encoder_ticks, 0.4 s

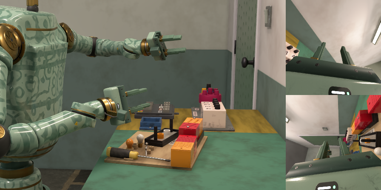R joints 30 48 -54 130 -44 -22 -3, 469 -65 173, 71 69 13, 21 -3 -98, 36. L joints 27 81 -22 133 -10 -36 -19, 547 309 319, 96 -25 12, -24 -53 81, 50. Torso joints 280. Base. Camera 691 -1355 414, -17 97 -17, 99 17 0
2386,2593,1438,3522,1551,1796,2009,36,2356,2965,1793,3559,1938,1637,1827,50,280,0,0,2048

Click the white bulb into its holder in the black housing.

2689,2554,1192,3590,2184,1313,1778,36,2590,2889,1655,3632,2572,1219,1659,50,280,0,0,2048
